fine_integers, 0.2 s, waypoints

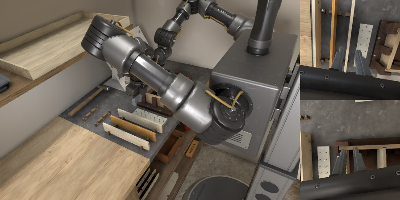R 566 -109 937, 43 9 -90, 20 -98 0, 16. L 503 78 960, 19 -2 -98, -6 -100 1, 26. Base. Camera -36 672 1589, 48 -62 -62, -83 -56 -9
56593,-10894,93739,-29942,-3066,-7000,1615,50297,7833,95997,31123,-989,3032,2553,0,0,0

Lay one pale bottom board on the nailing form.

56601,-10893,93789,-29943,-3069,-7001,1615,52393,7915,93985,31175,-441,2732,2553,-1,0,3
